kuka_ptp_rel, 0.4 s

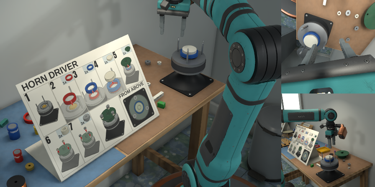R joints 22 -20 113 1 87 29, 424 -142 211, 0 1 -100, 78 63 1, 64. Base. Camera -501 712 818, 65 -50 -58, -61 -79 0

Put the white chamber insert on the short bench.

PTP_REL {A1 5.37, A2 -1.29, A3 1.96, A4 0.08, A5 -0.65, A6 -5.35}
